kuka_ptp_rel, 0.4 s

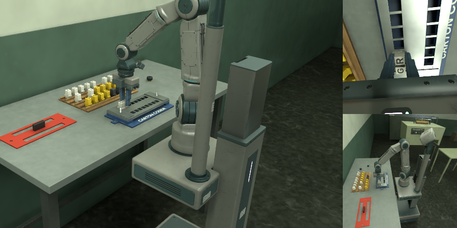R joints 47 3 51 133 -3 44 -84, 386 17 54, 1 0 -100, -100 0 -1, 20. Torso joints 430. Base. Camera -621 1141 723, 51 -75 -43, -81 -59 7

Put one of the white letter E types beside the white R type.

PTP_REL {A1 0.29, A2 -0.96, A3 -0.01, A4 -0.42, A5 1.07, A6 1.00, A7 -1.07}
GRIP(35.7)
